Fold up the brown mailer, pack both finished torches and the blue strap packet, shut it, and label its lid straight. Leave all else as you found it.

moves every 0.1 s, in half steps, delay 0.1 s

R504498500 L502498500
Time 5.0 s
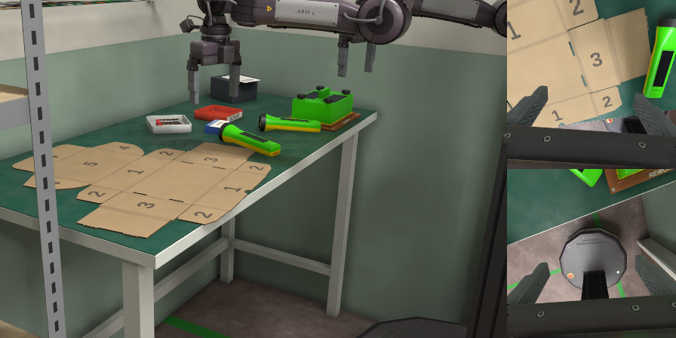C519 R565564632500600500569500572110e654523618 L477573578500600500569500572110e561521543

hold
R502500500 L500494502500498504500
L494490503499496508500
L487486507497494512500
L481482510497492516500
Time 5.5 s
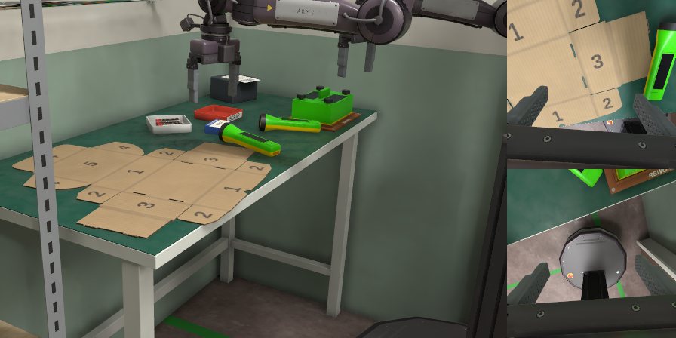C519 R565564632500600500569500572110e654523618 L476572579497600500568502573110e561521542

L478480516498490522500
L480476522500488524500
L481472530504488526500
L480468538505488531500e485496467
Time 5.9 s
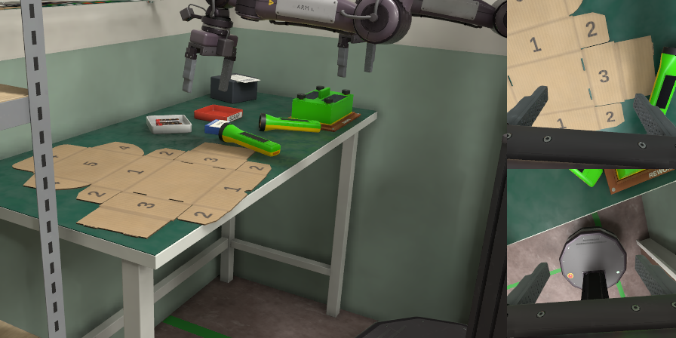C519 R565564632500600500569500572110e654523618 L471568582482598497561513578110e559521538

L482464547509490533500e478492458
L479454552515496537500e472488453
L480442562520500540500e463482448
L488434571525508538500e453472446
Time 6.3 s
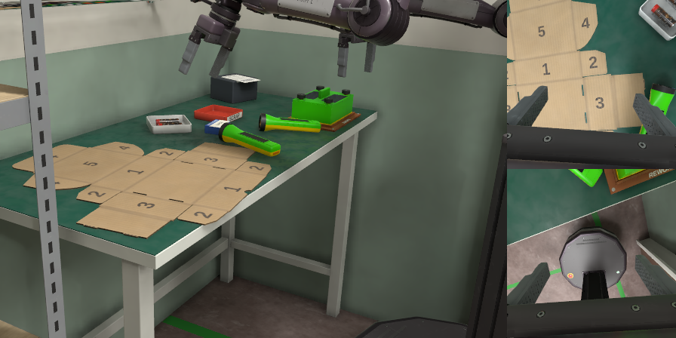C519 R565564632500600500569500572110e654523618 L466560593458591502551522584110e554519529

L497432572527516537500e447464443
L510438567525524530500e445456441
L531450559524530520500e445450443
L552468551521532512500e447442445
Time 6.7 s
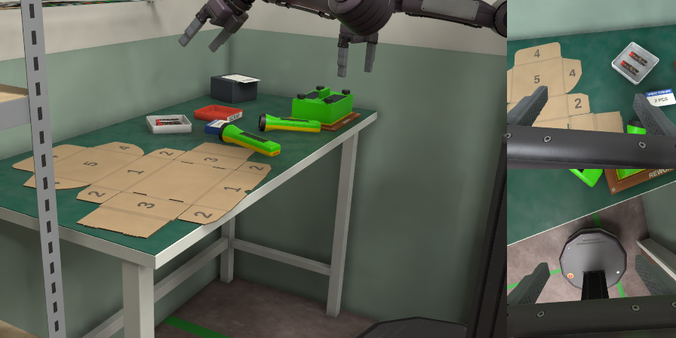C519 R565564632500600500569500572110e654523618 L465546608437574524554520582110e543511515

L571490537518532502500e451438447
L587510516515532491500e457432448
L599530495508530483500e462430450
L605542471502526474500e466426455
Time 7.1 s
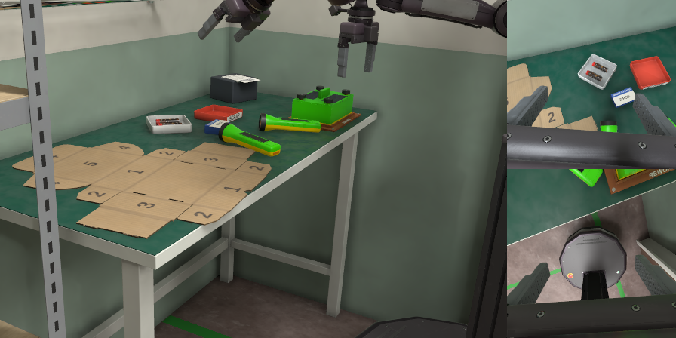C519 R565564632500600500569500572110e654523618 L480544616444567548572510569110e532497503

L605550449497520468500e472424459
L603552429491516465500e477424464
L598550415487510463500e483428468
L591544406483504462500e488432473
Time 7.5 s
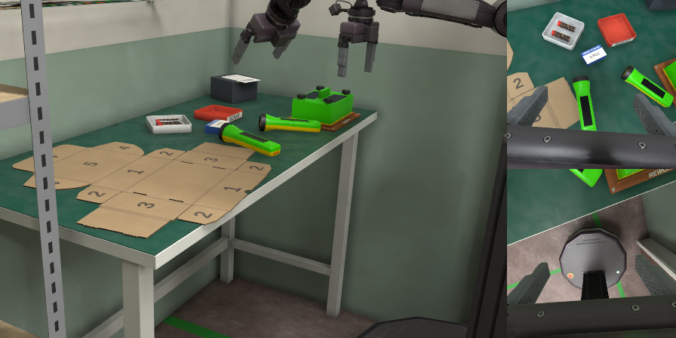C519 R565564632500600500569500572110e654523618 L503554605469578554582493557110e526480493

L583536403481500464500e492438479
L577528403479496466500e494442481
L566520410481494470500
L556512419482494474500
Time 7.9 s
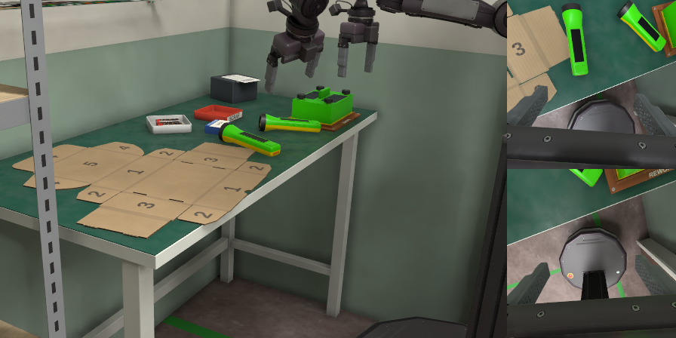C519 R565564632500600500569500572110e654523618 L523564581495591541577477560110e524462486

L549508430484494478500
L537502447488494483500
L525500464491496489500
L516500479495498493500
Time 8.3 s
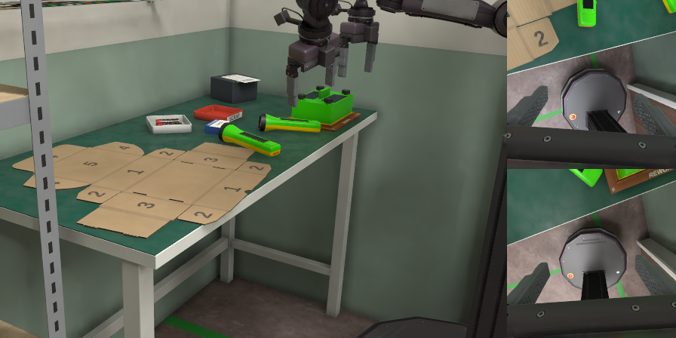C519 R565564632500600500569500572110e654523618 L531565568507595531570473566110e524456484

hold
hold
hold
hold
L504498500
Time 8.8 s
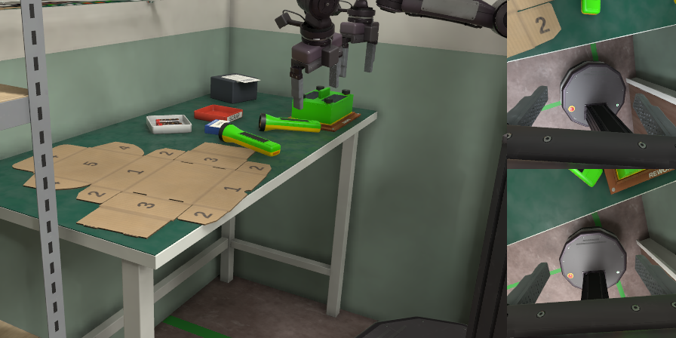C519 R565564632500600500569500572110e654523618 L533566565510595529569473567110e524455484

L506498501
hold
hold
hold
B501502502
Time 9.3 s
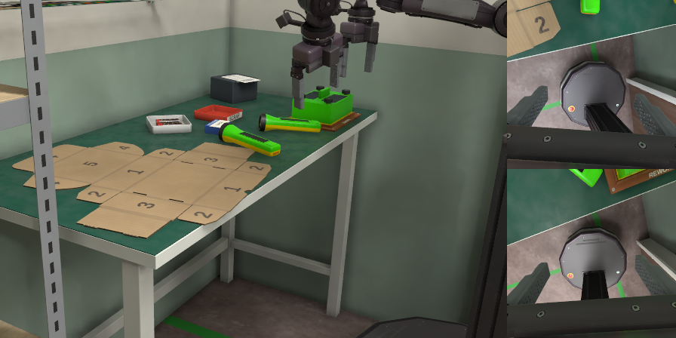C519 R565564632500600500569500572110e654523618 L533565566509595529569473567110e524455484

B505509508
L502498498 B511519516
B517528525
B522536532
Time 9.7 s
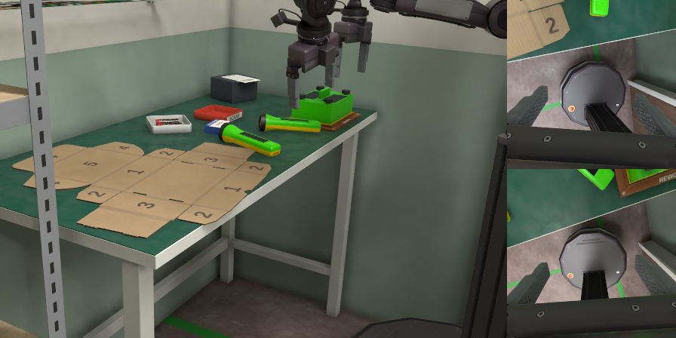C519 R558564629500600500566500575110e648523617 L529565561508595529567473570110e522455480

L492502495 B525544538
B528549542
B530552545
B530553546
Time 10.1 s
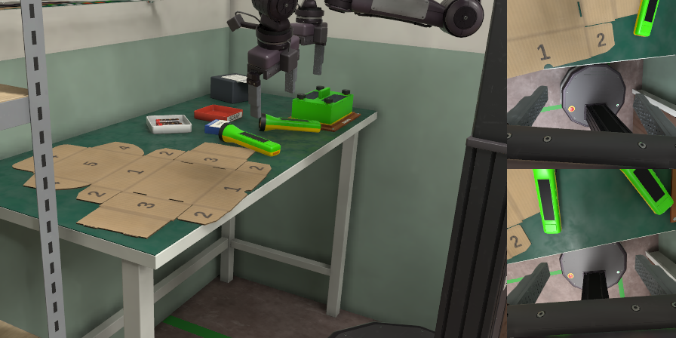C519 R527564612500600500557500582110e621523612 L506565541505595530557473577110e512455462

B529553546
B528551545
R506498501 B527547541
B524542536
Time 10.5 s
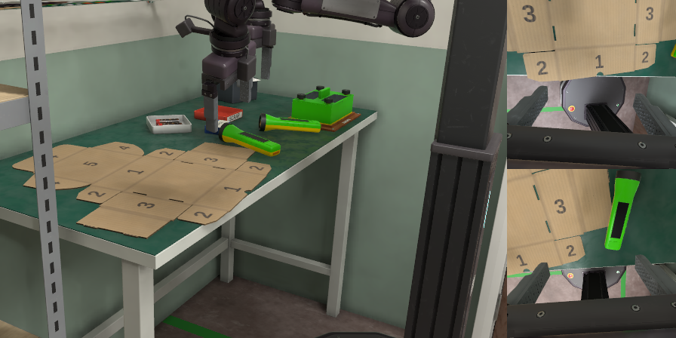C519 R496564587500600500544500590110e589523602 L485565514501595531546472584110e502455437

B520535530
B515526523
B510516515
B505507507
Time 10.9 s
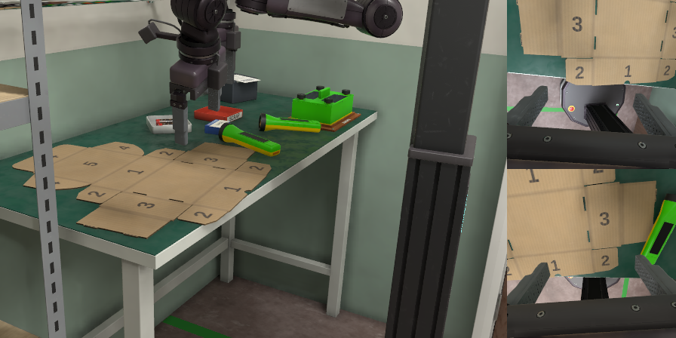C519 R478564570501600500536499593110e566523591 L474566496498595531538472588110e497455418

hold
hold
hold
hold
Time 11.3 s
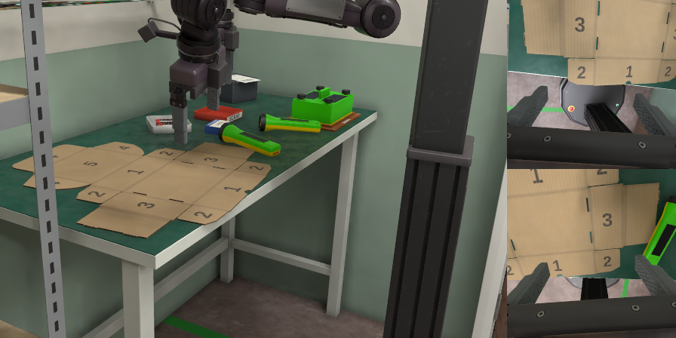C519 R479564571500600500536500593110e566523591 L475565497497595531538473588110e497455418

hold
hold
hold
hold
